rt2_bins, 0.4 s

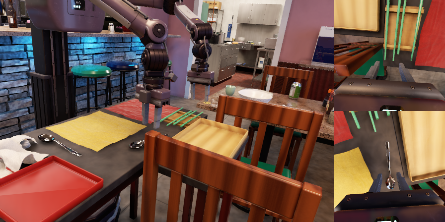R 576 -120 75, 0 0 -100, 99 -15 0, 41. L 588 248 86, 8 0 -100, -100 0 -8, 55. Base. Camera 987 -743 379, -47 82 -33, 85 52 8

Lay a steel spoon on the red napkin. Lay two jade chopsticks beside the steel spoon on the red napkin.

0 127 128 110 128 128 128 161 130 127 108 128 126 128 127 128 128 128
